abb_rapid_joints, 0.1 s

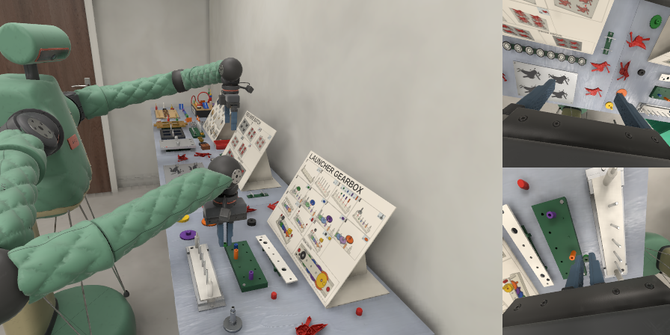R joints 40 79 -38 120 -96 96 -56, 606 -514 89, 0 -1 -100, -100 -3 0, 11. L joints 100 26 -82 100 101 -101 76, 729 -24 300, 0 0 -100, 0 -100 0, 110. Torso joints 575. Base. Camera 452 -1259 613, 27 89 -37, 96 -28 3
T_ROB_R: MoveAbsJ [40.3,79.3,-37.8,119.5,-96.5,96.3,-55.8], vmax, fine, tool0;
T_ROB_R: g_MoveTo 11.2;
T_ROB_L: MoveAbsJ [99.8,26.0,-81.7,100.3,100.7,-100.5,76.0], vmax, fine, tool0;
T_ROB_L: g_MoveTo 110.0;
Set_torso [575.3];
Set_base [0.0,0.0,0.0];

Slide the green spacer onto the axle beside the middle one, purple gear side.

T_ROB_R: MoveAbsJ [38.7,83.9,-37.0,125.8,-93.2,94.2,-52.2], vmax, fine, tool0;
T_ROB_R: g_MoveTo 0.3;
T_ROB_L: MoveAbsJ [99.8,25.9,-81.8,100.2,100.7,-100.5,75.9], vmax, fine, tool0;
